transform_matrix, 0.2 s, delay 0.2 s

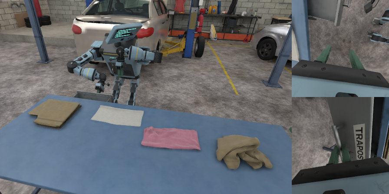R 509 -97 723, 77 0 -64, 64 0 77, 11. L 478 134 959, 16 0 -99, -99 1 -16, 58. Base. Camera 1824 629 1588, -84 -17 -51, -21 98 2
right matrix: -0.004 0.643 0.766 0.509 1.000 0.001 0.004 -0.097 0.002 0.766 -0.643 0.723; gripper: 0.011
left matrix: -0.009 -0.986 0.165 0.478 -1.000 0.009 0.000 0.134 -0.002 -0.165 -0.986 0.959; gripper: 0.058
base: 0.000 0.000 0.000

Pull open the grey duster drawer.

right matrix: -0.004 0.649 0.761 0.497 1.000 0.009 -0.003 -0.098 -0.009 0.761 -0.649 0.723; gripper: 0.000
left matrix: -0.009 -0.986 0.165 0.478 -1.000 0.009 0.001 0.134 -0.003 -0.165 -0.986 0.959
